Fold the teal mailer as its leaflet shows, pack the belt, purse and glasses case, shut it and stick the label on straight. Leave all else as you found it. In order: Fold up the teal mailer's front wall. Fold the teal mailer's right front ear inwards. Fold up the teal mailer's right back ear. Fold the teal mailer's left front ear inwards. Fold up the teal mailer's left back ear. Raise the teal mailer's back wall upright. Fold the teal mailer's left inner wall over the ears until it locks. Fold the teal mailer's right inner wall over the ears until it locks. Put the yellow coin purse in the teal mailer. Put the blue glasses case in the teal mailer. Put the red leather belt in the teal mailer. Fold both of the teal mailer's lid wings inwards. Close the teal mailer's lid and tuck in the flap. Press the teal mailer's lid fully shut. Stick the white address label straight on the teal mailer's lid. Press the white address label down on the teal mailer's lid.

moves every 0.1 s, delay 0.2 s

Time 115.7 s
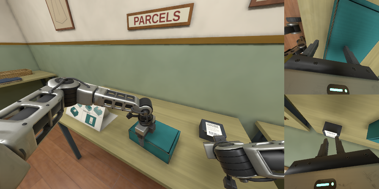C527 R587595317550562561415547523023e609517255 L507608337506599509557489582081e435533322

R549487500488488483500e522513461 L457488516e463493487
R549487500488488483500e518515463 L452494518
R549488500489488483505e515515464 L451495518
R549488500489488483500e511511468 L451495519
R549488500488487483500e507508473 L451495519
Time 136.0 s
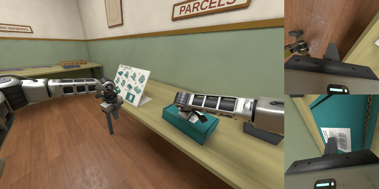C527 R574587359558568544446573459000e582530278 L463594358506599509557490581000e404529308

R500497500
R502494501
R513492509
R523494517
R519503514
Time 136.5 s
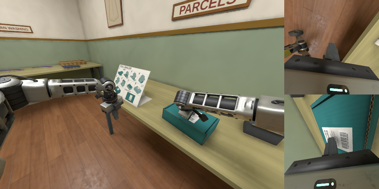C527 R575585360558568544446573459000e582530278 L463594358506599508557490582000e404529308

R508510507
R502509503
R500505501
R500504499
R500501499
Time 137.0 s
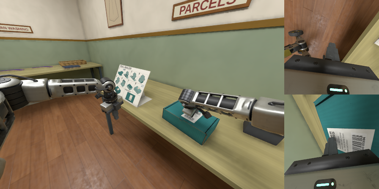C527 R582587365559568544446574459000e582532278 L463594358506599509557490581000e404529308

R500498499
R498492499499500500517
R492479494
R485469487500500500518 L500500500500500500540
R483469479 L500500500500500500540
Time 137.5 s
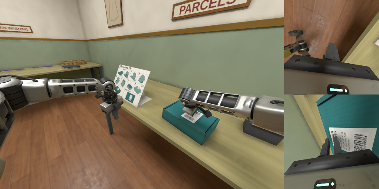C527 R580582364558568544446573458017e582529278 L463594357506599508557490582000e404529308

R482476473500500500514 L500500500500500500540
R481481469 L500500500500500500519
R480483466500501500514e508481491
R479484464e505481492
R481486466
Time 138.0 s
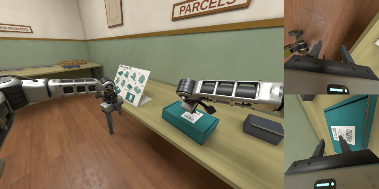C527 R570569349558568545446574459060e587518273 L463594358506599508557490582059e404529308

R489492479499500500500
hold
R500500500
hold
hold
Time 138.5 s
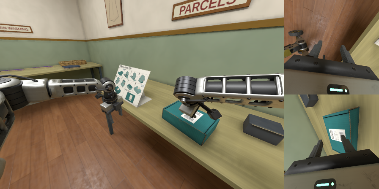C527 R565565339558568544446573459060e589514271 L463594357506599508557490582059e404529308

hold
hold
hold
hold
hold
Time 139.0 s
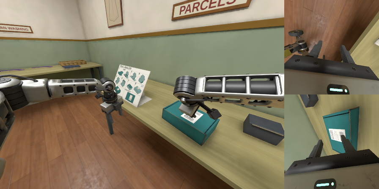C527 R565565339558568544446573459060e588514271 L463594358506599508557490582059e404529308

hold
hold
hold
hold
hold
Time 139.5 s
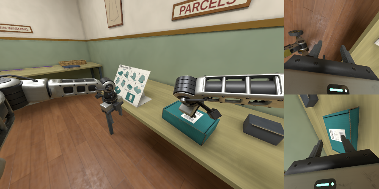C527 R565565339559568544446573459060e588514271 L463594358506599508557490582059e404529308

done
